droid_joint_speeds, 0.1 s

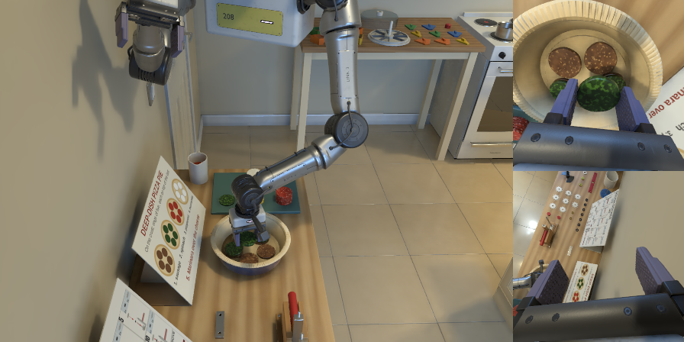R joints 63 -11 -22 95 16 -110 -18, 609 22 727, 64 31 -70, 69 -63 35, 94. L joints 24 21 -58 75 33 -74 84, 432 144 98, 0 0 -100, 64 -77 0, 54. Torso joints 748. Base. Camera 1296 525 1044, -74 -30 -60, -39 92 1

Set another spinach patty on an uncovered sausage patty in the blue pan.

[0.00, 0.00, 0.00, 0.00, 0.00, 0.00, 0.00, 0.00, 0.06, -0.03, 0.05, -0.23, 0.10, 0.07, -0.15, 0.43, 0.000, 0.000, 0.000, 0.00]
